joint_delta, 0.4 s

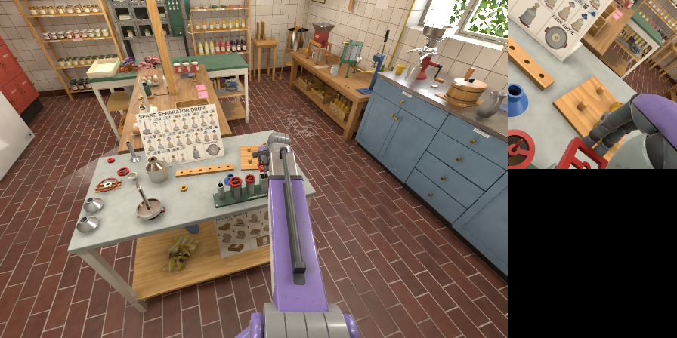R joints 35 92 92 12 -57 -21, 627 -353 168, 0 0 -100, 95 -31 0, 40, tips 15 17 122, 24 73 123, 7 73 123, -8 28 64, -17 31 57. Torso joints 686. Base. Camera 24 122 833, 61 -43 -67, -57 -82 0

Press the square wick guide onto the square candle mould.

R504498499494502501485t503531491i498484497m499485495r500500499l501499501 B500500500
